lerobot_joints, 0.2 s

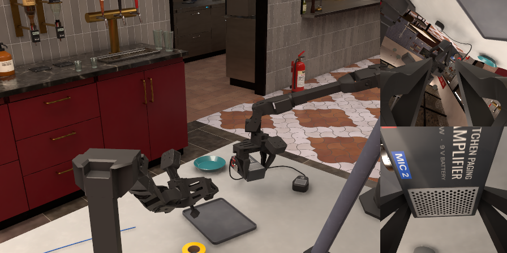R joints 44 15 93 5 70 -131, 360 -162 105, -3 8 -100, -12 -99 -8, 65. L joints 46 4 129 120 38 -105, 297 63 158, 15 -94 -30, 79 30 -53, 29. Camera -472 681 724, 75 -55 -36, -60 -80 -4
{"right_j1.pos": 43.5, "right_j2.pos": 15.5, "right_j3.pos": 92.7, "right_j4.pos": 4.9, "right_j5.pos": 69.8, "right_j6.pos": -131.4, "right_grip.pos": 98, "left_j1.pos": 46.3, "left_j2.pos": 3.6, "left_j3.pos": 129.2, "left_j4.pos": 119.9, "left_j5.pos": 38.4, "left_j6.pos": -104.5, "left_grip.pos": 43}

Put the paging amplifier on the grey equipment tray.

{"right_j1.pos": 46.3, "right_j2.pos": 19.7, "right_j3.pos": 86.6, "right_j4.pos": 5.5, "right_j5.pos": 71.2, "right_j6.pos": -116.4, "right_grip.pos": 88, "left_j1.pos": 45.0, "left_j2.pos": -5.3, "left_j3.pos": 137.3, "left_j4.pos": 116.3, "left_j5.pos": 37.1, "left_j6.pos": -102.6, "left_grip.pos": 43}
